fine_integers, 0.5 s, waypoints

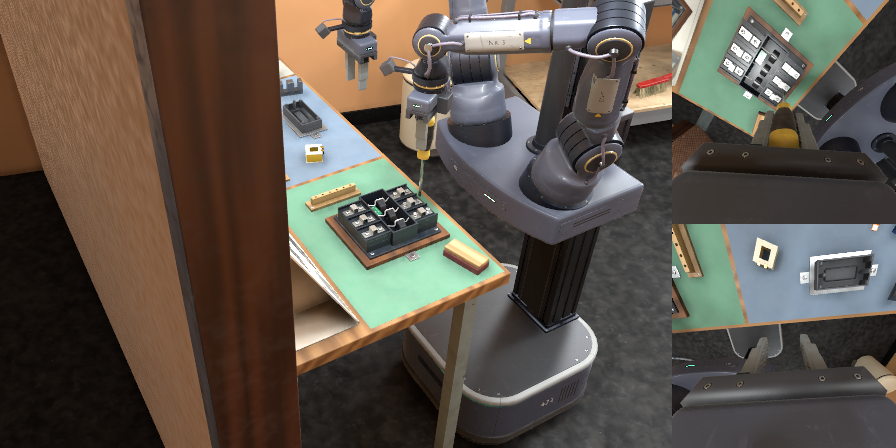R 340 -290 1028, 0 0 -100, 0 -100 0, 45. L 384 66 1078, 0 0 -100, -84 -54 0, 29. Base. Camera 1146 1091 1915, -36 -67 -64, -88 48 0
33960,-29030,102775,-31390,-67,22,4545,38436,6613,107761,-27573,15014,41,2891,0,0,0

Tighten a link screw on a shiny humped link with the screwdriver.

33936,-29016,102783,-31389,-67,18,4545,38309,9334,107619,-29589,10497,6,26,2,2,-1
